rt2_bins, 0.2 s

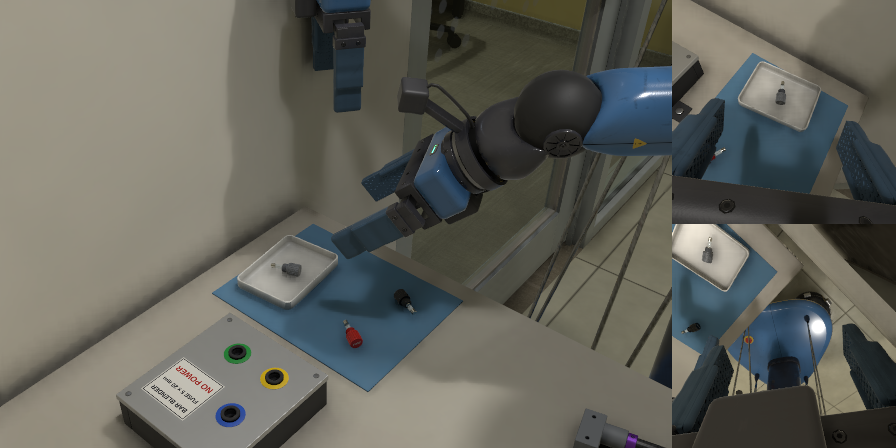R 450 -100 994, 0 0 -100, 0 -100 0, 94. L 453 42 910, 65 -40 -64, -52 -85 1, 94. Camera 630 657 1369, -19 -78 -59, -97 23 1

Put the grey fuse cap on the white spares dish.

1 128 128 128 128 128 128 0 128 128 128 128 128 128 1
